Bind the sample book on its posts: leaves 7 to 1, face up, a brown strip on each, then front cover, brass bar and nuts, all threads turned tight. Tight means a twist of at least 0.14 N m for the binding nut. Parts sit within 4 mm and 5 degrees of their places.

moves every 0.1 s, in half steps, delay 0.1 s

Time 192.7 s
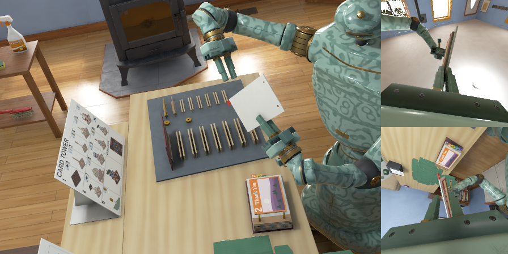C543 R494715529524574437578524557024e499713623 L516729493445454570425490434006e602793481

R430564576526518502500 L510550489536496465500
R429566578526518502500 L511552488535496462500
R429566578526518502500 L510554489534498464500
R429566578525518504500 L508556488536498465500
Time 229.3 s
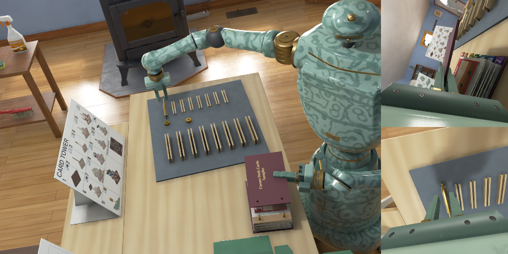C543 R416804622501600500599499516023e487736633 L524788484404503528507599514004e641809492

R500526500
R500510500
R500504500
hold
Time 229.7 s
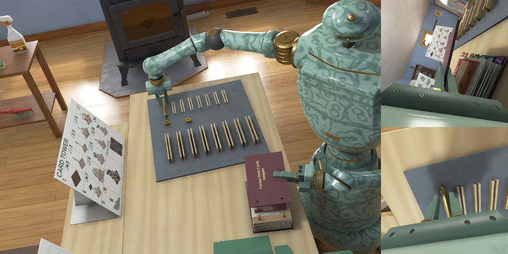C543 R416809622500600500599500516023e486737631 L524788484404503528507599514004e641809492

hold
R502500501500500500476
hold
hold
R500502500
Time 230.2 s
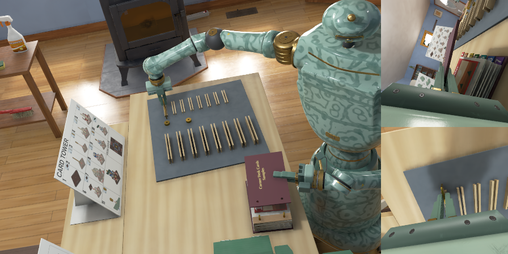C543 R416809622500600500599500516003e486737631 L524788484404503528507599514004e641809492

hold
hold
R500488500
R500472500
R501444498
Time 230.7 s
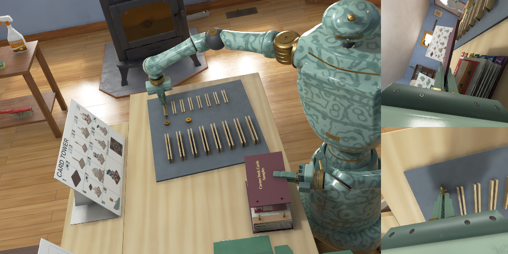C543 R416808622501600500599499516003e487737631 L524788484404503528507599514004e641809492

R503420495
R506404480
R508398462
R512402437500502500500
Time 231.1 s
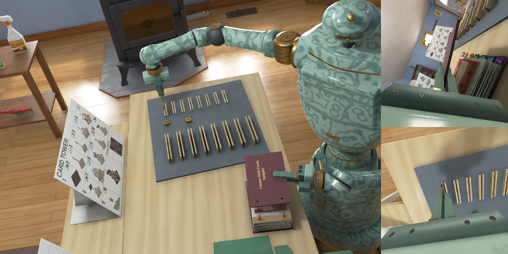C543 R417791620500600500599500516003e488734634 L524788484404503528507599514004e641809492

R519410413
R535432401
R551458396
R567482399
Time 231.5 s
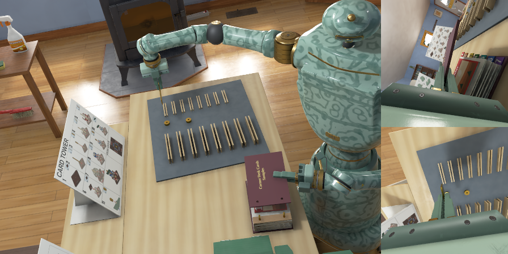C543 R423771600499600501599501515003e487731632 L524788484404503528507599514004e641809492

R579496401
R588502403
R591502405e497492496
R590504407496500498500e493488487 Le497500505
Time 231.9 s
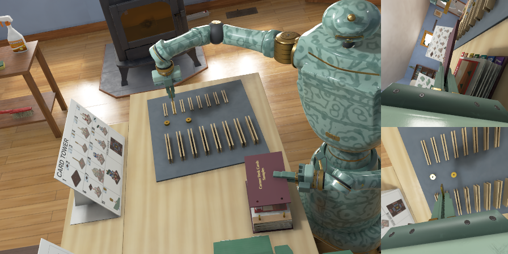C543 R440769579499600501599501515003e487730632 L524788484404503528507599514004e641809492

R592504408
R590504407
R591502405
R593502406
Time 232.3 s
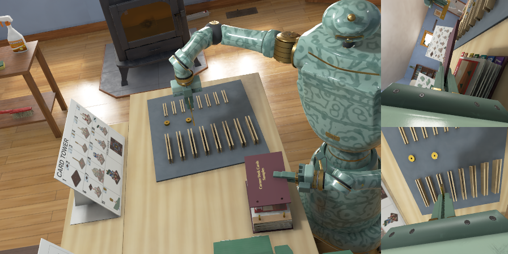C543 R457769562499600500599501515003e485729628 L524788484404503528507599514004e641809492

R592502408
R593504406
R593504406e478474415
R590502407
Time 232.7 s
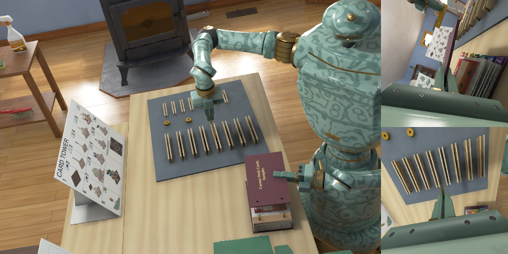C543 R477769542499600501599501515003e479725613 L524788484404503528507599514004e641809492

R592502408
R592504408
R592504408
R591502409498498499500
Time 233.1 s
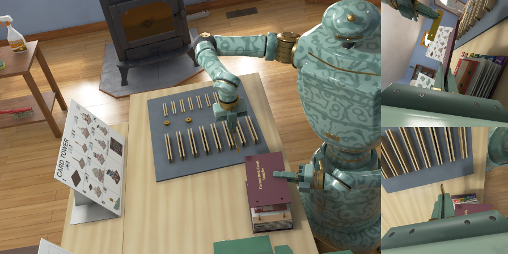C543 R496769522499600501599501515003e477719591 L524788484404503528507599514004e641810492

R590502407
R579506403495502497500
R563510399492504498500
R541516393489506499500
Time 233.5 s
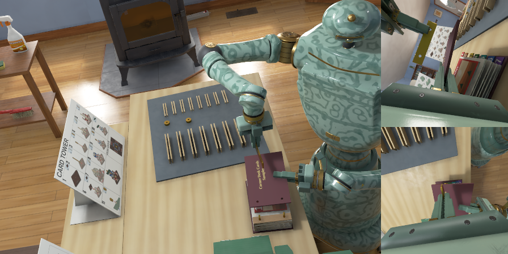C543 R515769501499600500599501515003e482716566 L524788484404503528507599514004e641810492

R522520386487508498500
R511524382486508497500
R505524381483510498500
R503524385482510500500
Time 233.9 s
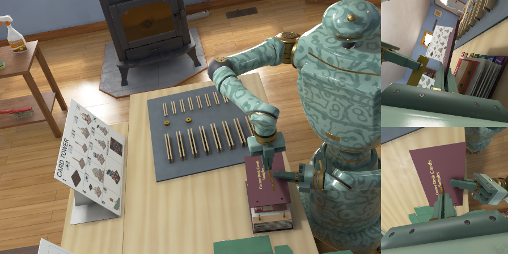C543 R520773476500600493600500510003e490720547 L524788484404503528507599514004e641810492

R503522394484508501500
R502518413487508500500
R502514434489506499500
R502510461493502501500
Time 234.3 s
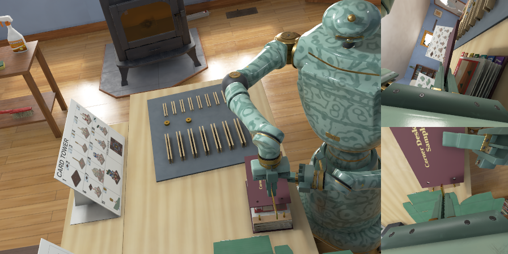C543 R520777452500598482600500502003e503727532 L524788484404503528507599514004e641810492

R502508483496502500500
hold
hold
hold
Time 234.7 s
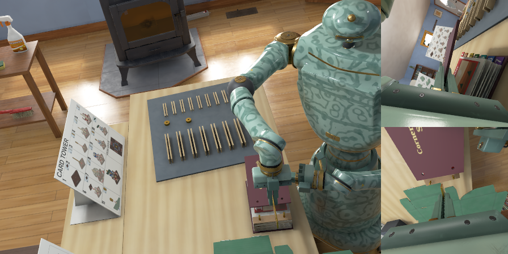C543 R521778448500598479600500501003e504728531 L524788484404503528507599514004e641810492

L500502491
L500504482500498500500
L499508470499496502500
L498510461499496502500
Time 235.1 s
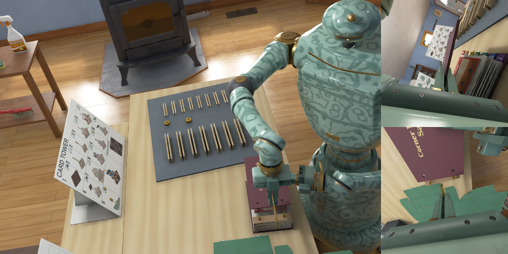C543 R521778448500598479600500501003e504728531 L524789482404503527507599514004e641809491

L499508463
L498506472500498500500
L501506485
L501508494
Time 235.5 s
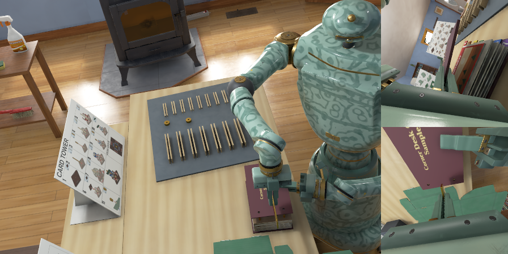C543 R521778448500598479600500501003e504728531 L523790475403503526507599514004e640808487

L500514500
R500500500 L500520500
L500520500
L500518500
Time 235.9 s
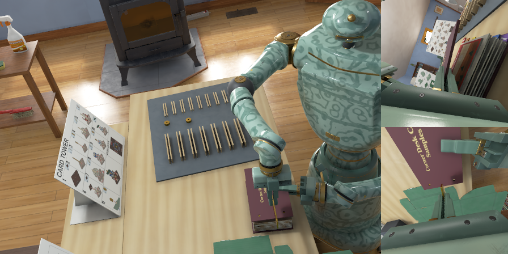C543 R520778448500598479600500501003e505728530 L523793474403503525506599513004e641808488

L501516498
L501506498
hold
hold
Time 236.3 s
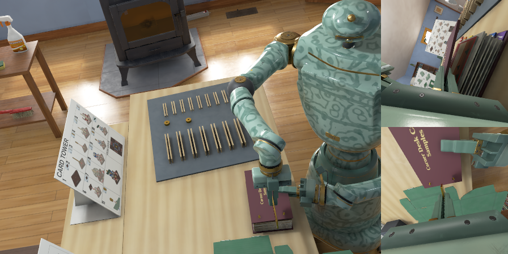C543 R520778448500598479600500501003e505728530 L523795474403503525506599514004e641809488

L502502501500498500511
hold
R502500501 L500500500
hold
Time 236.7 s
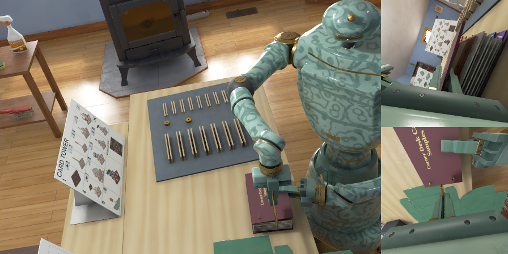C543 R520778448500598479600500501003e505728530 L523796474403503525507599514015e641809489

L502500501
L510502498
L520502497
L538504492
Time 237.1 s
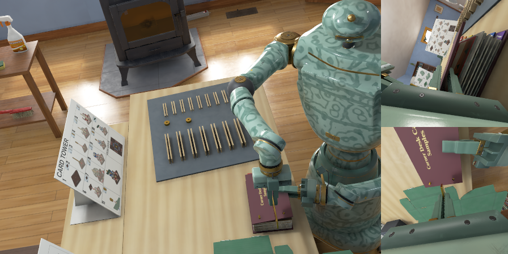C543 R521778448500598479600500501003e505728530 L524795473403503525507599514015e642809489

L551506488e544498502
L553504489e544496502
R500500504 L546496490e538494497
R496502516499502502500 L523470489497500501500e519494485
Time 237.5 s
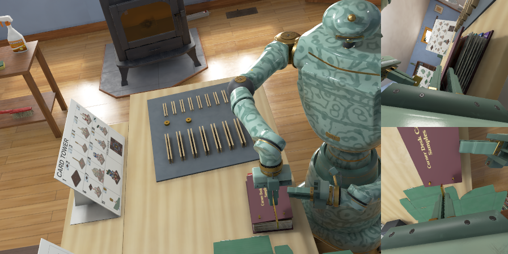C543 R521778448500598479600500501003e505728530 L535796471403503524507599514015e650808489

R491504531502506501500 L497446489492498503528
R481506560502512501500 L462444483478494507500
R474508581502516501500 L438456473468490510500
R474508581504516500500 L430468471467488512500
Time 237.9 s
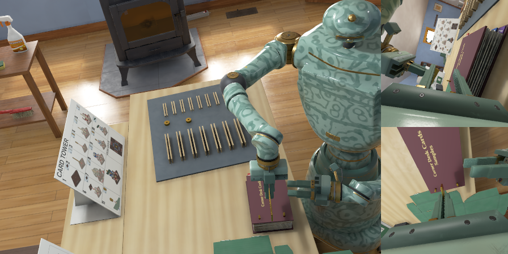C543 R518779458497598480600502494003e498727536 L531785467402502521503600503043e649807484

R482508567505514498500 L438476473469488511500
R491506540503508499500 L463488481481492506500
R496504521502504501500 L482496491492496503500
L495500497496498503500
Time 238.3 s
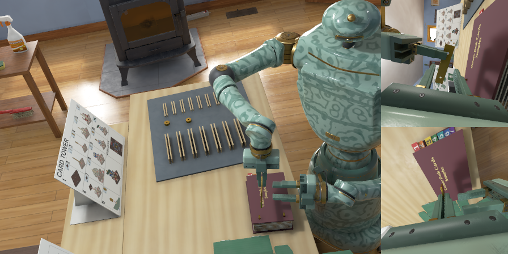C543 R514780470496598483599502486003e489725547 L520781462401499515497599484043e635806482

hold
R500500500
hold
L499502502
L490502502498500499500
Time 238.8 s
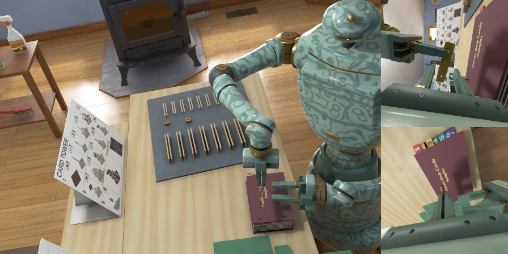C543 R514780470496598483599502486003e489725547 L519781461401498514496599483043e635806483

L481500502496500500500e478498504
L471500503496500500500
L463502506496500500500
L470502505
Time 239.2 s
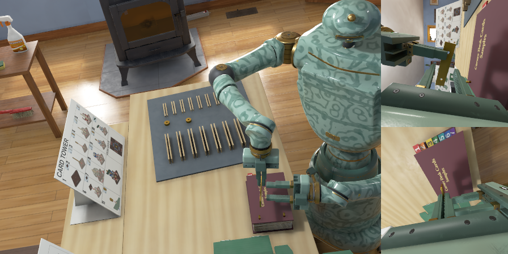C543 R514780470496598483599502486003e489725547 L514781462401499514496598481043e631806483

L483502503
L493500501
hold
hold
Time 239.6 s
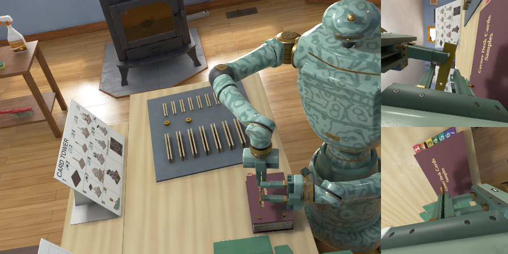C543 R514780470496598483599502486003e489725547 L511781462401499514496598480043e627805483

L502502501500500500460
L501502503500500500460
L501502503500500500474
hold
hold
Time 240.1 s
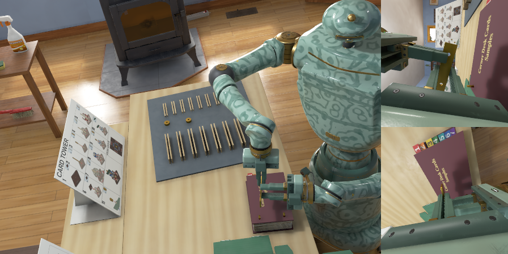C543 R514780470496598483599502486003e489725547 L511781462401499514496598480025e627805483

L500502500
hold
hold
R502500501500500500518
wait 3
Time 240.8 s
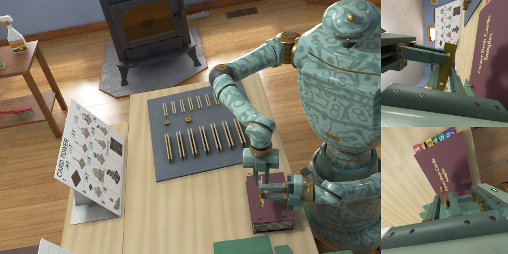C543 R514780470496598483599502486021e489725547 L510781462401499514496598480025e627805483

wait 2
R501498503
R503484504
R501468507
R496464521 L502500501498500499500
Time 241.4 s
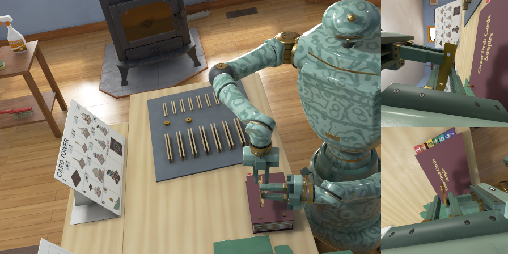C543 R514776471495598483599502486021e489722548 L510781462401499514496598480025e627805483

R486470536 L502502501496502495500
R470486559503498499500 L501504498489508490500
R457504579504496497500 L501506494484514483500
R448514593505496498500 L501506489477520475500
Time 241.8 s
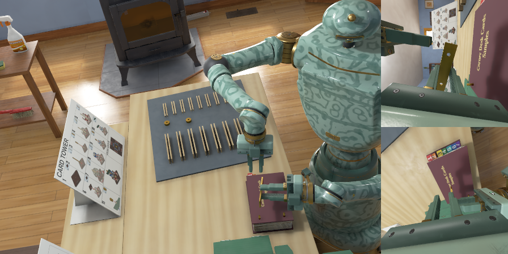C543 R509772481496599484599502487021e485720555 L511781462402505518500597475025e627804480

R444514597504496500500 L503508486472524468500
R444514597504496500500 L506510483470524467500
R444516602507496499500 L507508481468524466500
R444516602507494499500 L506508483468526466500e470436440
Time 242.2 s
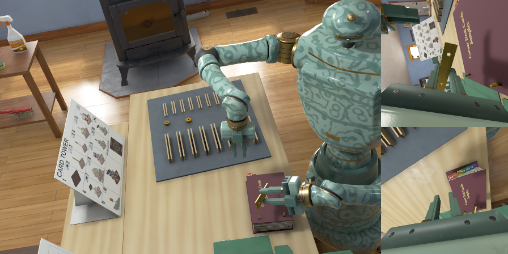C543 R497775501497599486599502490021e478722576 L511783458411533531516587453025e625794463

R445514600505488498500 L507510481470526467500
R445514600505474498500 L508508479470526467500
R444514602506458501500 L509508478468524466500
R444514602506442501500 L509508478468524466500
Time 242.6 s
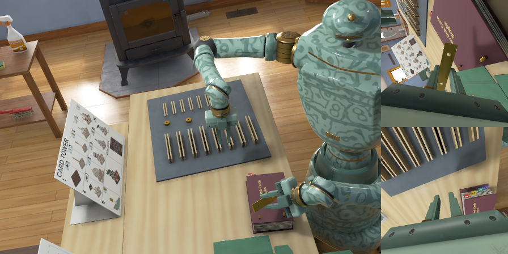C543 R484778523499599489600501505021e476726599 L513785454430562535525568430025e617780451

R446514602506432501500 L511506479468526466500
R445514600506428501500 L512504477468526466500
R445514600505426503500 L510504476470524467500
R445514600505424503500 L511504474470524467500
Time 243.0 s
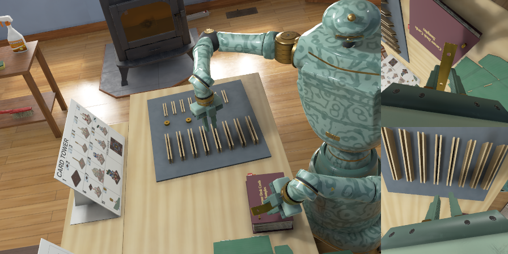C543 R472780545503600493584501554021e480731619 L515786448456585529524542412025e608764446

R445514600505424503516 L511504474468524466500
R445512600504426505500 L509504473468524466500
R446514598504426505500 L509506473470524467500
R445520600504424505500 L509512478474520471500
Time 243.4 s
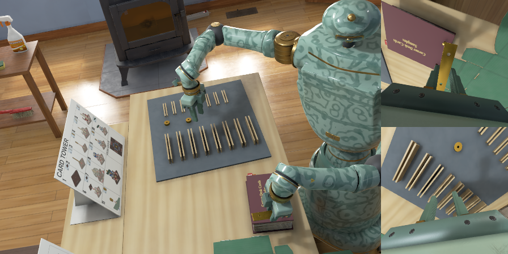C543 R459783567503600497541501591037e487733633 L517787442485598513513515402025e596751448

R447528594503424504500 L506518483480516478500
R453536584503424504500 L505520489487512486500
R462542566501426503500 L503520495494506495500
R476538542501434503500 L502514496496502498500
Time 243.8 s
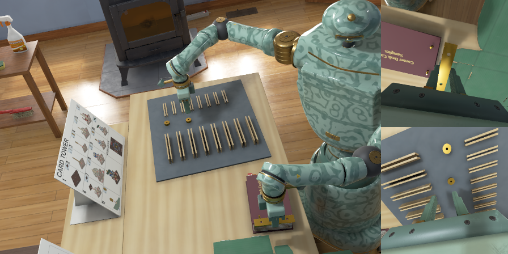C543 R447791588502600500478501598037e494733642 L519791438500600500503500400025e588747454

R489532521499446502500 L501508498
R495522509499464502500 L501504503
R499512502499480502500
R501504498500492500500
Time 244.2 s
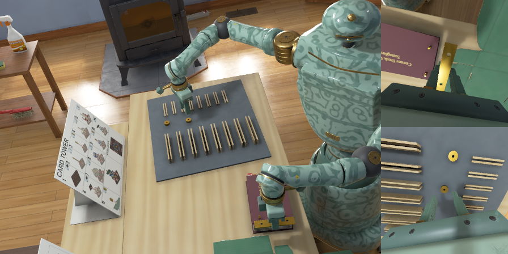C543 R445796591500600500452501588037e495733643 L519792438500600499502499400025e588747454

R502502501
hold
hold
L500504509
L500506522
